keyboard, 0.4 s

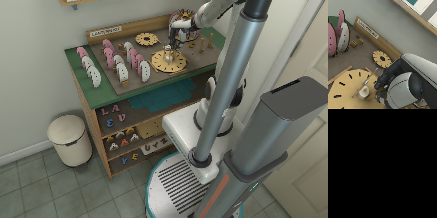R 115 727 1097, -8 100 6, -62 -9 78, 2, tips 21 56 176, 35 77 178, 8 80 177, -14 60 80, -31 59 73. Base. Camera 1699, 5 75 65, 100 -7 0

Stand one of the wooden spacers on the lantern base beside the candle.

> f1 x2 thumb -1 -10 3 index 2 8 2 middle 0 6 2 ring 0 -1 4 little 1 -2 3
